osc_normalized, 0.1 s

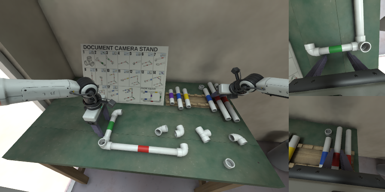R 587 -553 38, 55 -15 -82, -26 -97 0, 26. L 498 134 17, 0 0 -100, -96 27 0, 86. Base. Head -10 44. Camera 151 -15 536, 71 -12 -69, -17 -98 0

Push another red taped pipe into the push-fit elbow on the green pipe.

[-0.018, 0.009, 0.072, -0.001, -0.006, 0.028, 1.00, 0.000, 0.000, 0.000, 0.000, 0.000, 0.000, -0.35, 0.000, 0.000, 0.000, 0.000, 0.000]
